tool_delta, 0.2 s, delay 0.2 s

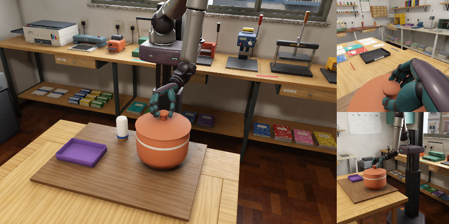R 1 488 858, 5 72 -69, -93 -22 -30, 34, tips 16 21 124, 21 72 126, 4 70 125, -12 71 122, -27 75 109. Base. Camera 717, 2 49 87, 100 -4 0

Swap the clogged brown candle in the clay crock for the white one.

R500500500500500500491t499505500i500502500m500492500r500492500l500492500 B500500500
